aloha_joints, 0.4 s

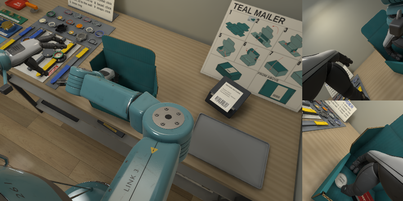R joints 79 4 -101 86 35 -74 91, 497 58 58, 2 1 -100, 100 9 3, 49, tips 15 15 125, 21 79 125, 4 78 125. L joints 60 75 -86 138 -12 -52 90, 459 235 166, 53 -11 -84, -82 18 -54, 96, tips 15 12 123, 22 -104 125, 4 -106 125. Torso joints 359. Base. Camera 208 -257 652, 47 21 -86, 47 -88 4
[1.050, 1.304, -1.499, 2.404, -0.214, -0.911, 1.570, 1.00, 0.015, 0.012, 0.123, 0.022, -0.104, 0.125, 0.004, -0.106, 0.125, 1.374, 0.072, -1.757, 1.506, 0.604, -1.295, 1.580, 0.51, 0.015, 0.015, 0.125, 0.021, 0.079, 0.125, 0.004, 0.078, 0.125, 0.359, 0.000, 0.000, 0.000]

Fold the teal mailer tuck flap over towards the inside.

[1.101, 1.114, -1.446, 2.340, -0.225, -1.144, 1.558, 1.00, 0.015, 0.012, 0.123, 0.022, -0.106, 0.124, 0.004, -0.106, 0.125, 1.487, 0.281, -1.697, 1.761, 0.781, -1.314, 1.417, 0.78, 0.015, 0.001, 0.125, 0.021, 0.092, 0.125, 0.004, 0.092, 0.125, 0.360, 0.000, 0.000, 0.000]
